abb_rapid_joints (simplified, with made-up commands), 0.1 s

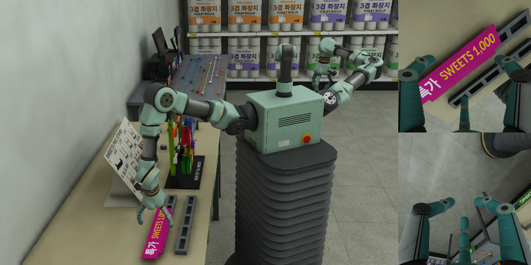R joints 136 72 -122 95 146 -120 -3, 423 -478 315, 4 5 -100, 43 90 6, 44, tips 0 -30 147, 26 15 147, -26 15 146. L joints 20 125 -120 110 -139 -32 19, -36 577 90, 21 -13 -97, 83 -50 25, 123, tips 0 70 147, 60 -34 147, -60 -35 147. Torso joints 344. Base. Camera -1264 816 1052, 85 -29 -44, -34 -94 -3
T_ROB_R: MoveAbsJ [135.7,72.3,-122.3,95.5,146.3,-119.9,-2.9], v10, fine, tool0;
T_ROB_R: g_MoveTo 44.1;
T_ROB_R: Set_thumb [0.0,-30.1,146.8];
T_ROB_R: Set_index [25.8,14.8,146.5];
T_ROB_R: Set_middle [-26.2,15.2,146.5];
T_ROB_L: MoveAbsJ [19.8,125.3,-120.1,110.4,-139.3,-32.3,18.7], v10, fine, tool0;
T_ROB_L: g_MoveTo 123.1;
T_ROB_L: Set_thumb [0.0,69.9,147.1];
T_ROB_L: Set_index [59.7,-34.4,146.7];
T_ROB_L: Set_middle [-60.4,-35.1,147.1];
Set_torso [344.3];
Set_base [0.0,0.0,0.0];

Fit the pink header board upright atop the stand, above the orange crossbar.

T_ROB_R: g_MoveTo 44.2;
T_ROB_R: Set_index [25.9,14.8,146.2];
T_ROB_R: Set_middle [-26.5,15.5,146.5];
T_ROB_L: MoveAbsJ [19.2,123.3,-120.6,106.0,-139.8,-39.9,15.7], v200, fine, tool0;
T_ROB_L: g_MoveTo 106.1;
T_ROB_L: Set_thumb [0.0,64.4,147.0];
T_ROB_L: Set_index [49.5,-28.3,146.8];
T_ROB_L: Set_middle [-51.3,-29.5,147.1];
Set_base [-0.1,0.2,0.0];
